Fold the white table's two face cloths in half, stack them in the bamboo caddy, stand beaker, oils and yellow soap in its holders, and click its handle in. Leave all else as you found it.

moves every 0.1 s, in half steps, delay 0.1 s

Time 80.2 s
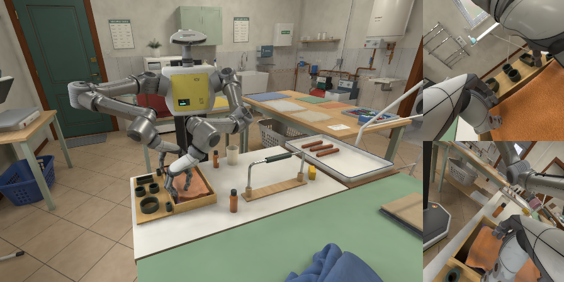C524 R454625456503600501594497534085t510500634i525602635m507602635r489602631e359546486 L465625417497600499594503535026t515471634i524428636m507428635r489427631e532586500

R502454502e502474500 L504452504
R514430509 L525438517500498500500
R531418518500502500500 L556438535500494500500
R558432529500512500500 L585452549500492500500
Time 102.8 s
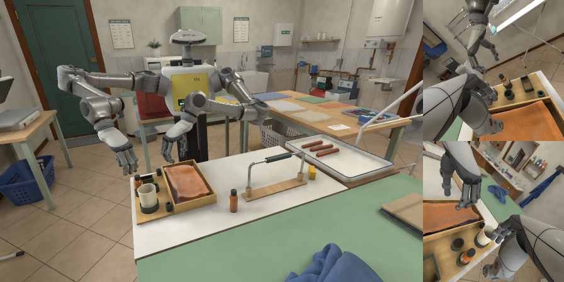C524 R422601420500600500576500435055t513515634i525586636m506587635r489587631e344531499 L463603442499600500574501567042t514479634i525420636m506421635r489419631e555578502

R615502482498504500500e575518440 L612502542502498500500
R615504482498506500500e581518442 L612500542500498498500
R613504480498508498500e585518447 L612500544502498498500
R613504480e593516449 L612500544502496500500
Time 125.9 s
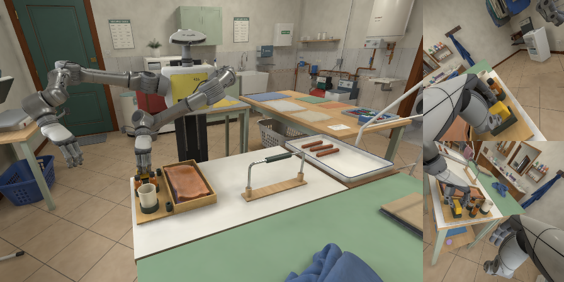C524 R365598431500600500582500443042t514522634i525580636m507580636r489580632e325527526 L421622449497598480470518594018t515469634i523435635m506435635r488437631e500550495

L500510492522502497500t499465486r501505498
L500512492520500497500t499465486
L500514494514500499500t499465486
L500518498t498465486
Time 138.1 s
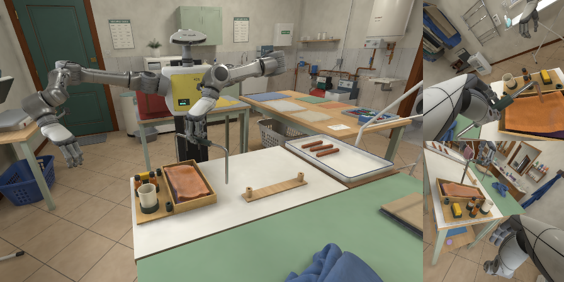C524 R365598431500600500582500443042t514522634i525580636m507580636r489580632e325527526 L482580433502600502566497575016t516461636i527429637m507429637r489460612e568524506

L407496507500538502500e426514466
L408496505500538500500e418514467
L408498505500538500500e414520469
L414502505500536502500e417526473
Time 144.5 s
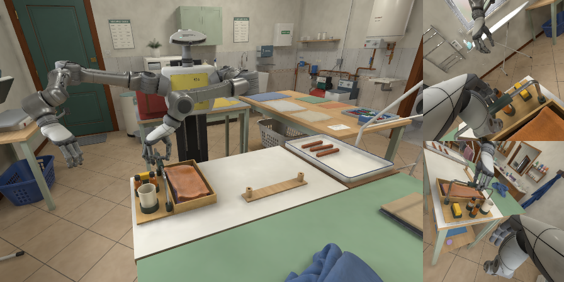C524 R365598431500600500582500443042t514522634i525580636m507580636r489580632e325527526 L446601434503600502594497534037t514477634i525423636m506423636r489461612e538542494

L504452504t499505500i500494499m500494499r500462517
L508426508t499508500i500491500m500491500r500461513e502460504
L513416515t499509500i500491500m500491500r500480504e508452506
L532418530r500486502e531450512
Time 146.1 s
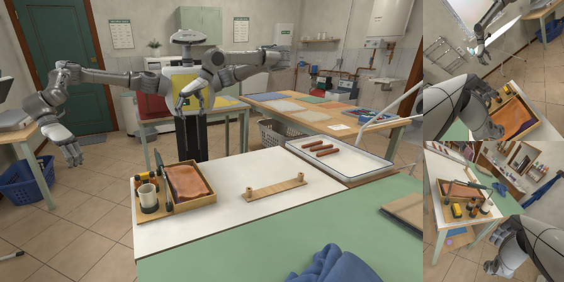C524 R365598431500600500582500443042t514522634i525580636m507580636r489580632e325527526 L477566462503600501594497534060t512487634i525412635m506411635r489411631e576519513

hold
hold
hold
hold
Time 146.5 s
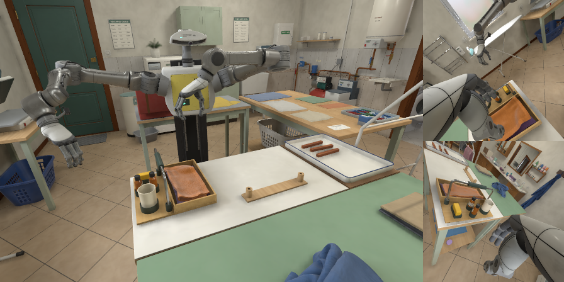C524 R365598431500600500582500443042t514522634i525580636m507580636r489580632e325527526 L477566462503600502594497534060t512487634i525412635m506411635r489411631e576519513

hold
hold
hold
hold
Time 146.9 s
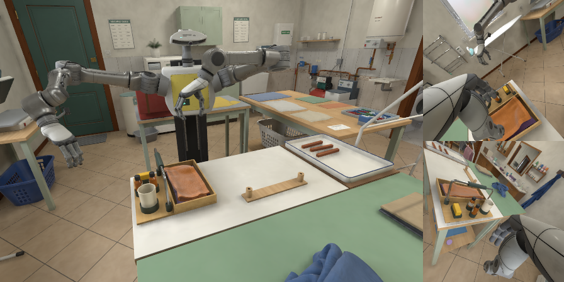C524 R365598431500600500582500443042t514522634i525580636m507580636r489580632e325527526 L477566462503600502594497534060t512487634i525412635m506411635r489411631e576519513

hold
hold
hold
hold
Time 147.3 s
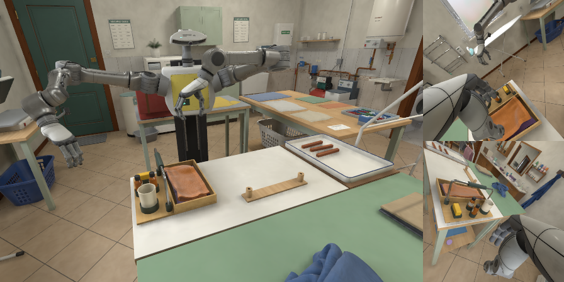C524 R365598431500600500582500443042t514522634i525580636m507580636r489580632e325527526 L477566462503600502594497534060t512487634i525412635m506411635r489411631e576519513

done
